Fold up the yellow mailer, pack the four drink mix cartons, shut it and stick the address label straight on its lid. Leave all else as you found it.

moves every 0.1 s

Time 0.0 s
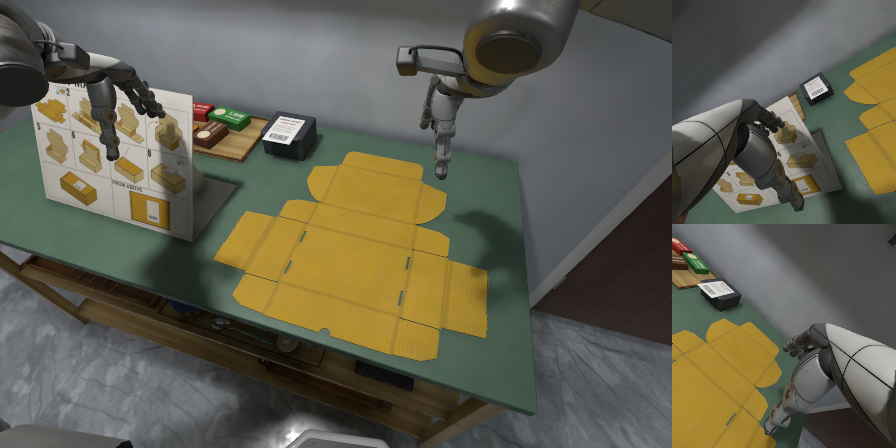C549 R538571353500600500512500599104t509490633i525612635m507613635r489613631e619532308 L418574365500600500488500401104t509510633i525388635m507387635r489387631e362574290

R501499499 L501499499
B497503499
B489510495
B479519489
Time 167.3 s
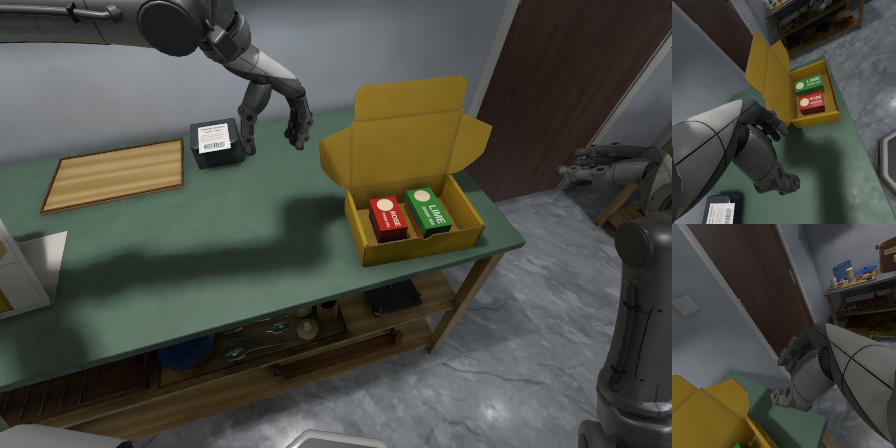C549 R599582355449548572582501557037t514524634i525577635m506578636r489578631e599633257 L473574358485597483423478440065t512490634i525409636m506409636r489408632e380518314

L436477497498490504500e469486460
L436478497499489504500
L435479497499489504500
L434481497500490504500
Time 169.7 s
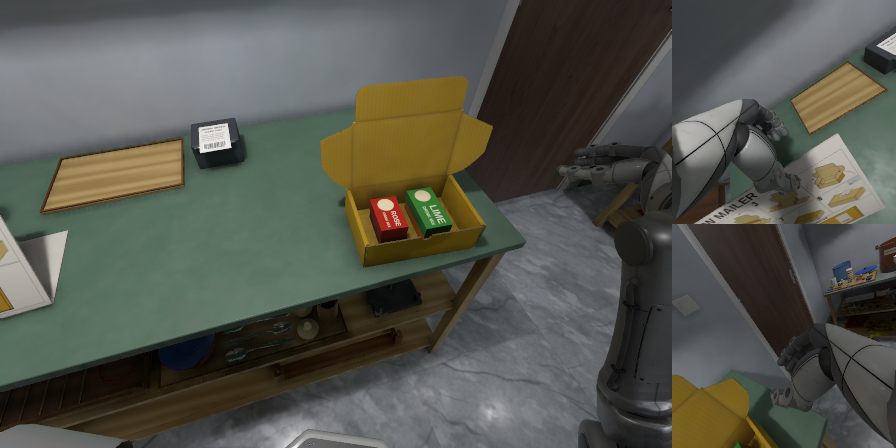C549 R599582355450548572582501557037t514524634i525577635m506578636r489578631e600633257 L333567350508598480535479409065t512490634i525409636m506409636r489408632e353515249

hold
hold
L502499499
hold
L502498499
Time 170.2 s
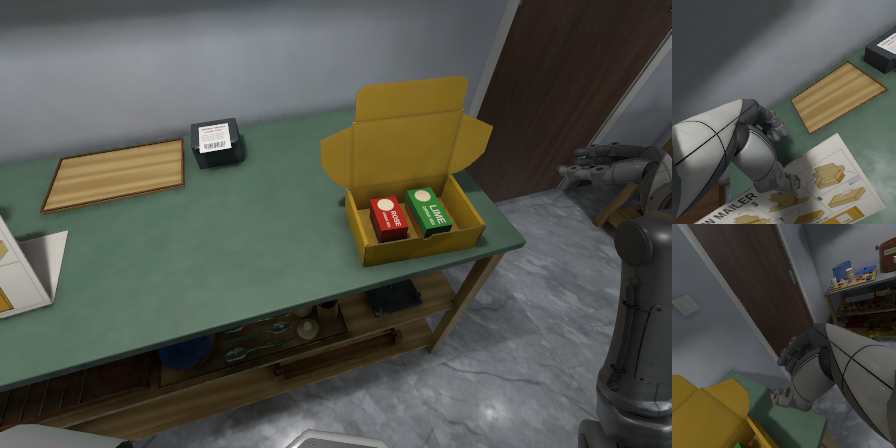C549 R599582355450548572582501557037t514524634i525577635m506578636r489578631e600633257 L333567350508598480535479409065t512490634i525409636m506409636r489408632e353515249

hold
hold
L502501497500499500500m500501500
L503503496t501496500i500504500m500504500r500504500
L503505495i500505500m500505500r500505500
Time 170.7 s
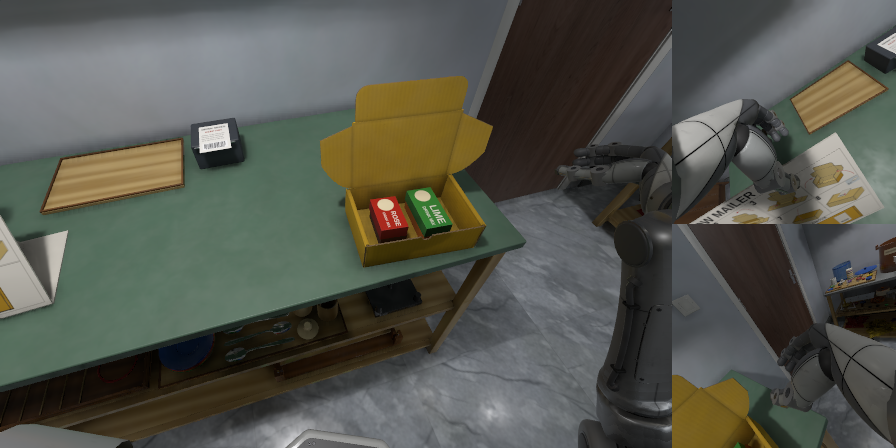C549 R599582355450548572582501557037t514524634i525577635m506578636r489578631e600633257 L334568350508598480535479409063t512489634i525409636m506410636r489409632e353515249

L502506494t501496500m500505500r500505500
L502506494t501496500i500505500m500505500r500505500
L503506495t501496500i500505500m500506500r500505500
L503506495t501496500i500505500m500506500r500505500
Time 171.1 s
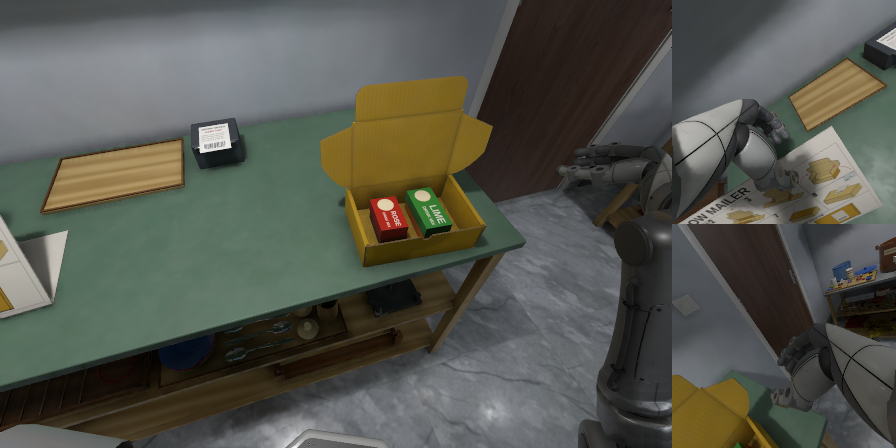C549 R599582355450548572582501557037t514524634i525577635m506578636r489578631e600633257 L335571348508598480535479409051t513484634i525416636m506417636r489416632e354515247

L503507494t501496500i500506500m500506500r500505500
L502507494t501496500i500506500m500506500r500505500
L502506495t501496500i500506500m500506500r500506500
L502504496t501496500i500506500m500506500r500506500
